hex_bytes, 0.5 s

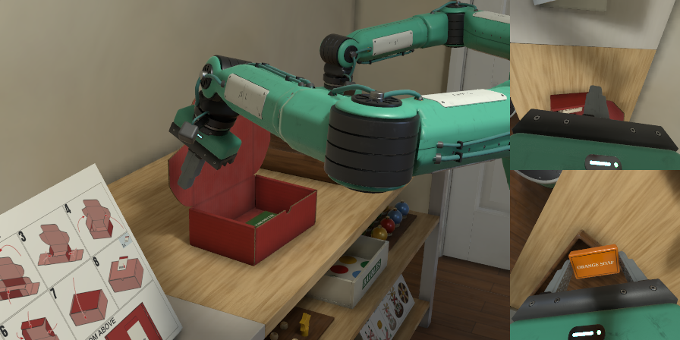R 201 542 1702, 0 100 1, -93 0 -37, 79. L -109 462 1185, -36 90 23, -76 -43 50, 0. Base. Camera 664, 1 35 94, 100 -2 0

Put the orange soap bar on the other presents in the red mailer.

C10C4C7A47FA8065A54E180A7FD804800800800FFF800800800
